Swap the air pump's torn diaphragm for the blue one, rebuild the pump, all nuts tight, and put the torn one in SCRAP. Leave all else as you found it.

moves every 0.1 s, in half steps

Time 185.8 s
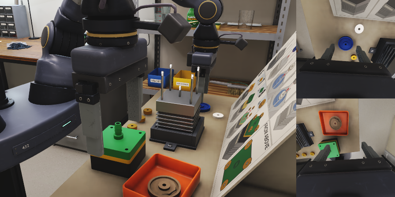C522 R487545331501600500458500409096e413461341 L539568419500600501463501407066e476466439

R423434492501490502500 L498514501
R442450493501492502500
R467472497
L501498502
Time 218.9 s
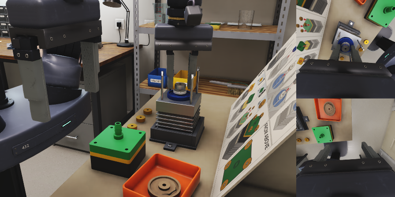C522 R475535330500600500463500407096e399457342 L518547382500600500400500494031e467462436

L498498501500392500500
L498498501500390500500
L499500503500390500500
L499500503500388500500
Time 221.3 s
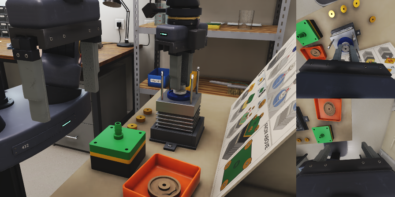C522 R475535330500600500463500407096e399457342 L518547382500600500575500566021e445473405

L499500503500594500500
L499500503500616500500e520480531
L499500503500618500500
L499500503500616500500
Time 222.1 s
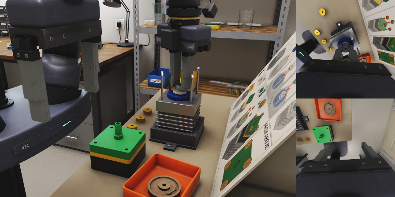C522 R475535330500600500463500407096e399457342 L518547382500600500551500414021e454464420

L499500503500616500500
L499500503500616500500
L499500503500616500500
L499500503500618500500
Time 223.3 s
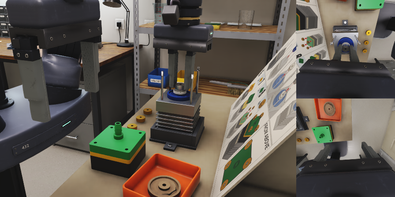C522 R475534330500600500463500407096e399457342 L518547382500600500417500555021e470462438

L499500503500616500500
L499500503500618500500
L499500503500610500510
L499500503500570500500
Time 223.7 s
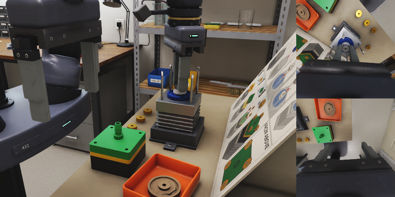C522 R475534330500600500463500407096e399457342 L518547382499600500484500599021e475464442

hold
L499500503499502498500
hold
hold
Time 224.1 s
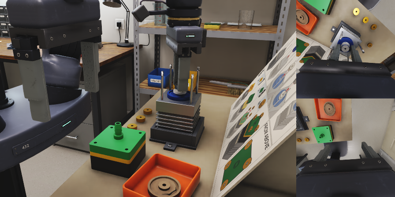C522 R475534330500600500463500407096e399457342 L518547382500600500488500599031e475464443

L498498501500492500500
L498498501500452500500
L498500501500410500500
L498500501498392501500e479494478
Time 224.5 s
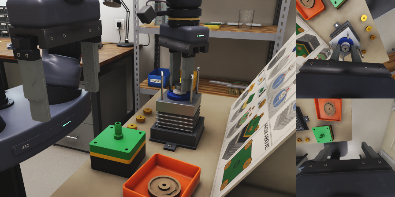C522 R475534330500600500463500407096e399457342 L518547382500600500445500583031e473463442

L498498501498388501500
L498498501500388500500
L499498503500386500500
L499498503500390500500
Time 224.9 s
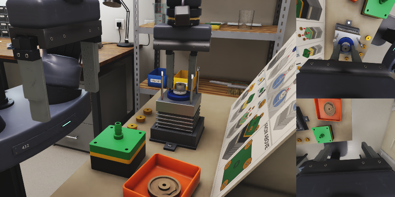C522 R475535330500600500463500407096e399457342 L518547382500600500401500513031e469462437

L499498503500388500500
L498500501500388500500e476500470
L498500501500388500500
L498498501498386501500
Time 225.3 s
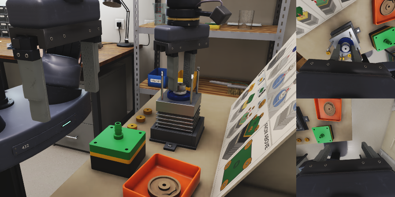C522 R475535330500600500463500407096e399457342 L518547382500600500426500433031e463462432

L499498503498390501500
L499500503500390500500
L499500503500388500500e474508465
L498498501500390500500
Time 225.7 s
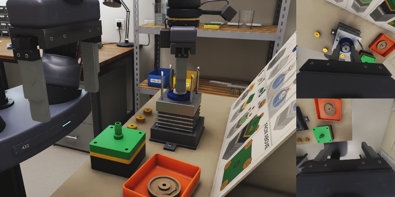C522 R475535330500600500463500407096e399457342 L518547382500600500491500400031e458462426

L498498501500388500500
L499498503500390500500
L499498503498390501500
L498500501498388501500e476516464
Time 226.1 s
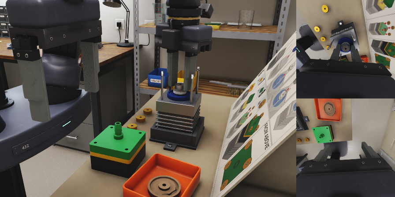C522 R475534330500600500463500407096e399457342 L518547382500600500577500436031e453464419

L499500503500386500500
L499498503500390500500
L499498503500396500469
L499500503500434500500
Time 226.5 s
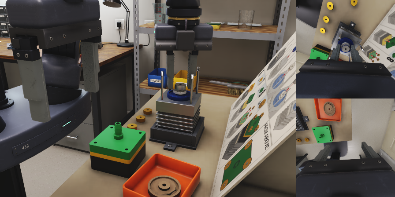C522 R475534330500600500463500407096e399457342 L518547382500600500600500509031e448468412

hold
L499498503500498500500
hold
hold
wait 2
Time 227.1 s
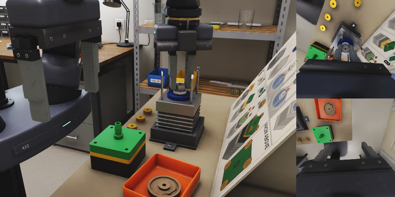C522 R475535330500600500463500407096e399457342 L518547382500600500599500512021e448469411

L499498503500550500500
L499498503500598500500
L499498503500612500500e521484529
L499498503500614500500
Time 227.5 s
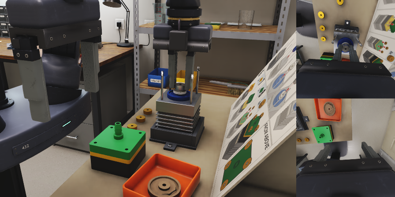C522 R475534330500600500463500407096e399457342 L518547382500600500590500456021e451466416

L499498503500616500500
L499498503500614500500
L499498503500616500500
L499498503500616500500
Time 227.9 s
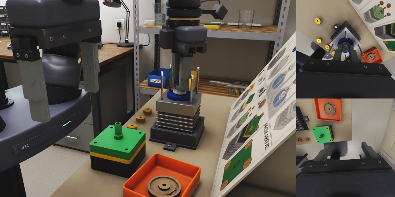C522 R475535330500600500463500407096e399457342 L518547382500600500523500403021e457463424

L499498503500614500500e524496525
L499498503500618500500
L499498503500616500500
L499498503500616500500
